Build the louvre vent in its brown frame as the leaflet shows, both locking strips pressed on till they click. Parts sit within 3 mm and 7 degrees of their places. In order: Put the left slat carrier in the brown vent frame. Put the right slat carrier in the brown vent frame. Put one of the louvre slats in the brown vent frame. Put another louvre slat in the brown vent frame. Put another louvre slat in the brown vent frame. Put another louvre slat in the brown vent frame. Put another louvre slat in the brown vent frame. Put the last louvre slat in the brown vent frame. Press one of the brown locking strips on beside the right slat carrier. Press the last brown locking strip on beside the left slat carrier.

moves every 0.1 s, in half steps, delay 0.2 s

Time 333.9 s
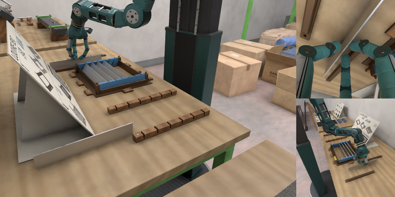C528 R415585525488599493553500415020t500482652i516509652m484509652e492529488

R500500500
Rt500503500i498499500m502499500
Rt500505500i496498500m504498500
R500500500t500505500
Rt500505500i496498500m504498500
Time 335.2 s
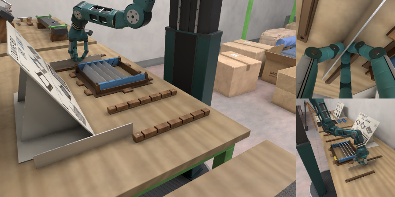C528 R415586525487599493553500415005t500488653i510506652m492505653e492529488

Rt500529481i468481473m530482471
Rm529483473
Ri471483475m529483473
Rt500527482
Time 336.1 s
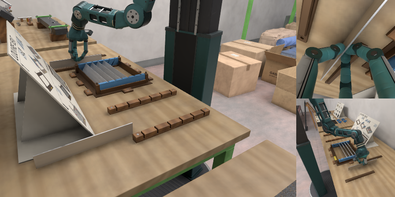C528 R415586525487599493553500415000t500490652i506503650m495503651e492529488

R512432495494508504500
R535446486486524503500
R559466477478540501500
R580482468474552499500
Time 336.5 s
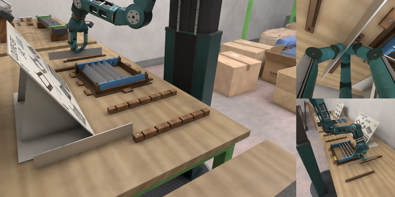C528 R416574524485598490549499413000t500490652i506503650m495503651e493530488

R588486464474558499500
R594490462474562499500
R594494462476562501500
R594500460476562503500
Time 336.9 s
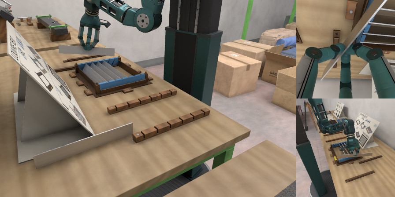C528 R433570517479596480513482402000t500490652i506503650m495503651e502532484

R594504460476562505500
R592506462474562507500
R594506460474562507500
R594506460474560507500
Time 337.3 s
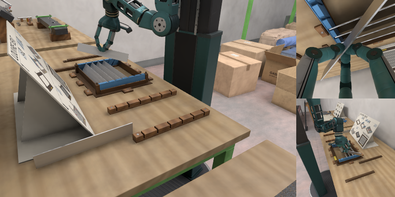C528 R452570509465591476471465411000t500490652i506503650m495503651e518534477

R590508460476558507500
R578512463478552507500
R562514467480544505500
R533520475486528503500
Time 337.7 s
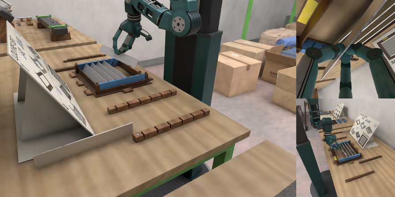C528 R471571501450584479440448439000t500490652i506503650m495503651e535532462

R507526482494514500500
R496520492
hold
hold
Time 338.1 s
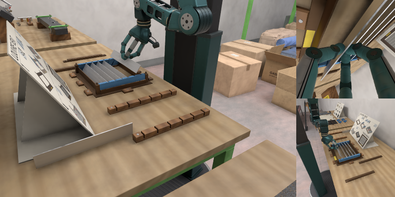C528 R477575496444581482431443456000t500490652i506503650m495503651e541528452

hold
hold
hold
R498502498
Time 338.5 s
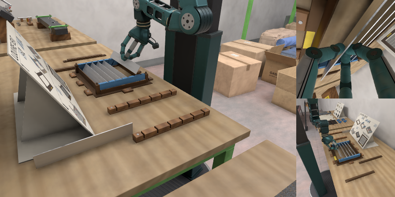C528 R477576497445581482431443456000t500490652i506503650m495503651e542528452

R496506496500498500500
R494508496
R492510496
R490514496
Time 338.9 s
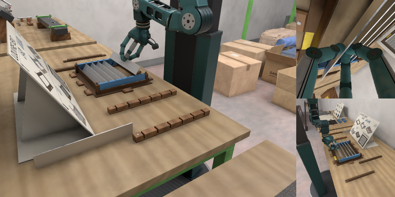C528 R476577496445581481431443455000t500490652i506503650m495503651e542528453

R490518494
R486522491
R482528489
R482528489
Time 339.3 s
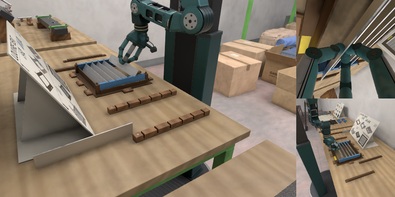C528 R474580495445581481431443455000t500490652i506503650m495503651e544528454

R486524491
R492512494
hold
R500500500
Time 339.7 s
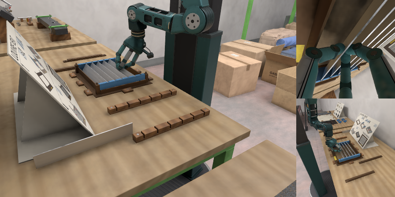C528 R471585493445581481431443455000t500490652i506503650m495503651e545528458

hold
Rt500521487i478487482m523487481
Rt500507496i492495495m509495494
Rt500499500i501500500m499500500
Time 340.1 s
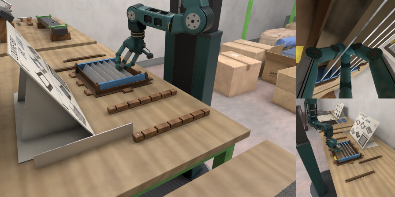C528 R471586493445581481431443455000t500490652i505503650m495503651e545528458

Rt500499500
Rt500499500i501501500m499501500
Rt500499499i501501499m499501499
Rt500497499i503502499m497502499
Rt500496499m497502499
Rt500497500i503502500m497502500
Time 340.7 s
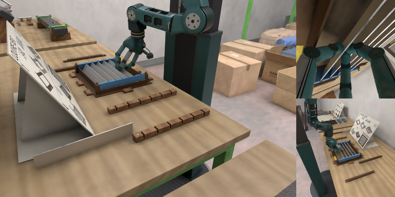C528 R471585493445581481431443455004t500486653i508505651m492504652e545528458

Rt500500501i502501501m496502500
R502498500i502501502m497502501
R508486502500500498500t500501500i502501502
R514472505t500497499i504503501m496502501
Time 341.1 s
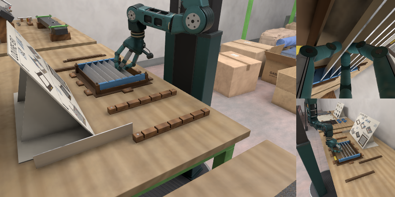C528 R471586493445581481431443455012t500483653i511506651m489507651e545528458

R506458502496498496500t500497500
R488454491494492494500
R470466465496482494500
R457484436500472496500
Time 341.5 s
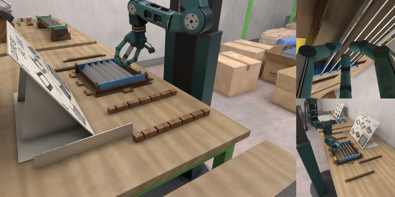C528 R473579493447582480430444455018t500482652i515509652m485509652e544528457

R452496412502462498500
R453500396504456500500
R461500384504454504500
R471500381506454506500
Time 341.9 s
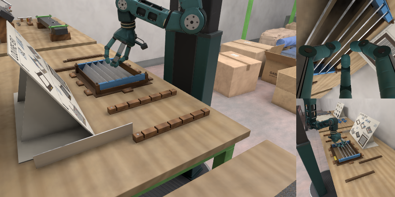C528 R464576478455584470440447440020t500481653i516509652m484509652e543531469

R484500377506456508500
R496498376506456510500
R508494376505458514500
R516492377507460516500
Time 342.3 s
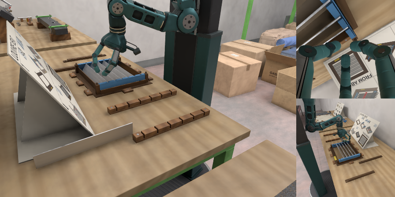C528 R460576452463584461465448422020t500481653i516509652m484509652e537532482

R522492377505462518500
R528492379503462520500
R529492379501464520500
R529494381499464522500
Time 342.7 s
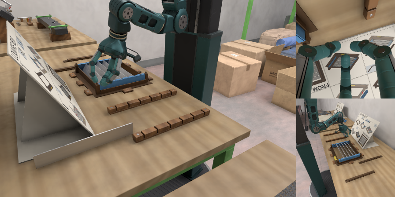C528 R464574427464582455495450413020t500481653i516509652m484509652e527534485

R527500381495464524500
R523506381491466524500
R517512381489466524500
R509516388493468524500
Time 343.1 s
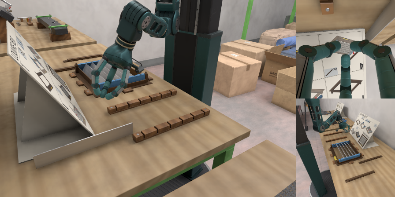C528 R470573401464575445525451417020t500481653i516509652m484509652e520534479

R500516402505472518500
R494512416522476509500
R491506436540482498500
R492502456555486488500
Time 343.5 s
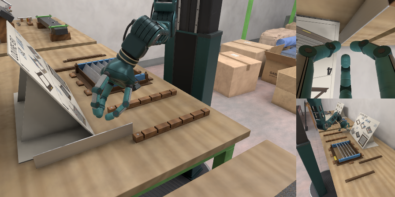C528 R472576381466569437547455425020t500481653i516509652m484509652e516534468

R495502472561490481500
R497504482561494477500
R498504490555498478500
R496502496549500480500
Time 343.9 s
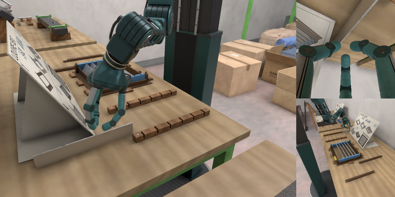C528 R471578371479592467554483418020t500481653i516509652m484509652e510527442

R498504498541500482500
R498506498531500485500
R500506500518500491500
R500502502508500496500
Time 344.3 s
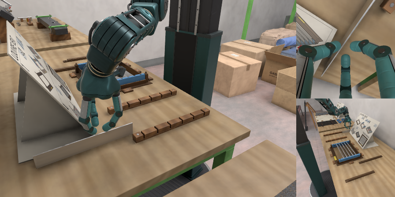C528 R471579370492600499554504416020t500481653i516509652m484509652e503512420

hold
hold
R500500502498500502500
R502506502492500504500
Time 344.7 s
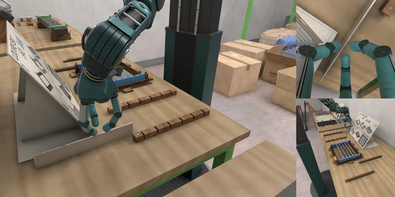C528 R471579370494600505554507416020t500481653i516509652m484509652e501504414

R502510502486500507500
R502516504484500509500
R502520504484500509500
R502528504490500506500
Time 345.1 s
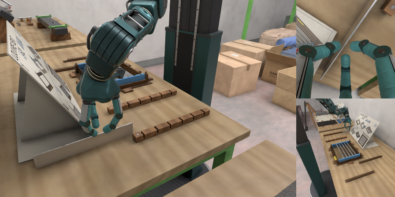C528 R471581370491600498554503416020t500481653i516509652m484509652e503510418

R500530500
R500520498
hold
R500500500
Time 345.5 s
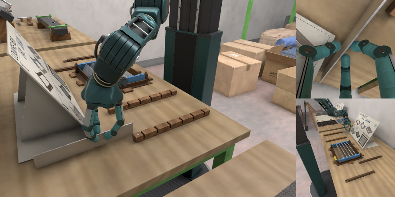C528 R472586371488599492554500416020t500481653i516509652m484509652e505514423

R500500502t500504499i499499500m502499500
Rt500506499i497498500m504498500
Rt500505500
Rt500504500i497498500m504498500
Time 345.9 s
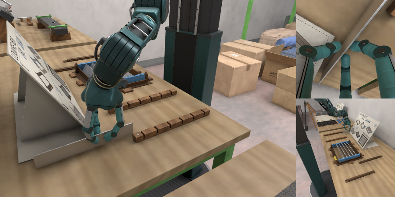C528 R472586371488599492554500416018t500483652i515509652m485509652e505514422

Rt500504500i496498500m504498500
Rt500505500m504498500
Ri496498500m505497500
Rt500499500i500500501m505497500
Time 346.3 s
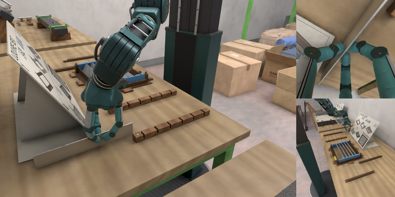C528 R472587371488599492554500416008t500488652i512507652m489506653e505514422

Rm506497499
Rt500507497i494496497m507496496
Rt500519490i481489487m518490487
Rt500528483i471483476m527484476
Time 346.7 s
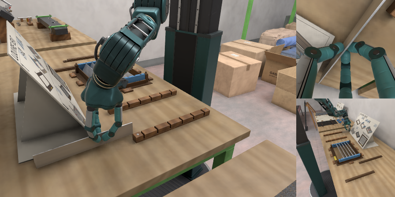C528 R472586371488599492554500416006t500487653i511506653m492504653e505514422

Rt500529481i472483475m530482473
Rt500529481i473484477m528483474
Ri472484476m528483475
Rt500528482m528483475
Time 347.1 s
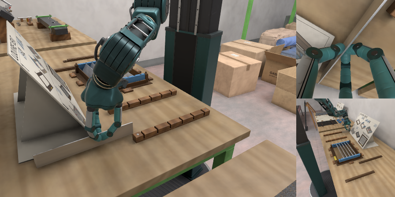C528 R472587371488599492554500416000t500490653i506503650m495503651e505514422

Rt500528481m527483475
Rm527483475
Rm527483475
R500492500498500500500m527483475
R500482500494500498500m527482475
R498474502484500491500m527482476
R498472506471500481500m527482476
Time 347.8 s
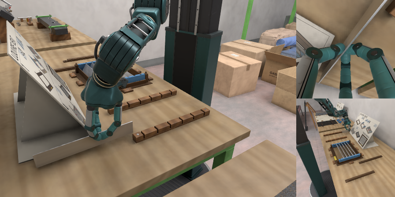C528 R472585371488599491554499416000t500490652i506503650m495503651e505514423

R498472508461500474500t501528481m526482476
R496470506457500472500t501528481m526482476
R496466504461498476500t501528481m526482476
R498462502475496485500t501528481m526482476
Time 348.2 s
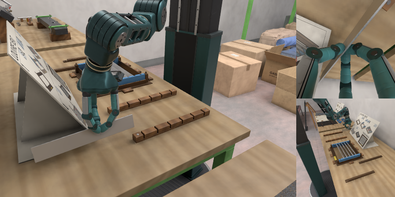C528 R472580371502595470552473419000t500490652i506503650m495503651e503521434

R500468504486498491500t501528481m526482476
R503482512492500494500t501528481m526482476
R513496529494500492500t501528481m526481476
R524504551492496490500t501528481m525481476
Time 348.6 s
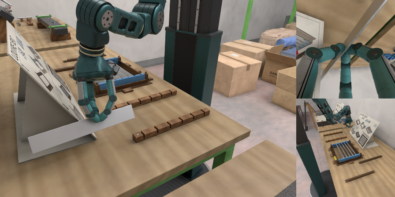C528 R472572371513588454549454426000t500490652i506503650m495503651e502525442

R541506562490482492500t501528481m525481477
R563506563490464496500t501529481m525481477
R569504565492462498500t501529481m525481477
R559502573494476500500t501529481m525481477
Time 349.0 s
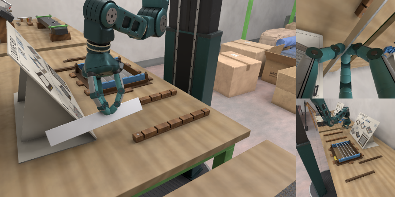C528 R478573382522584451552447433000t500490652i506503650m495503651e505530452

R540500588498492500500t501529481m525481477
R525500605504504502500t501529481m525481477
R507500616508512504500t501529481m525480477
R487498620510518508500t501529481m524480477
